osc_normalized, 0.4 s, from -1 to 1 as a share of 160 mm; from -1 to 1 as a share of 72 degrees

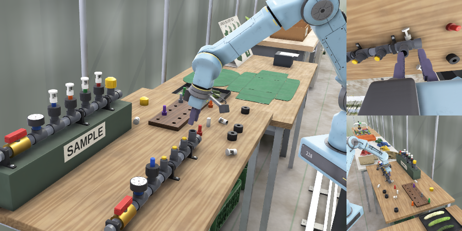R 600 -131 108, 15 -13 -98, -71 -71 -2, 27. Base. Camera 1078 882 571, -35 -86 -37, -93 36 5

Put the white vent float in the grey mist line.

[-0.406, -0.465, -0.049, 0.051, 0.055, 0.007, 0.25, 0.000, 0.000, 0.000]
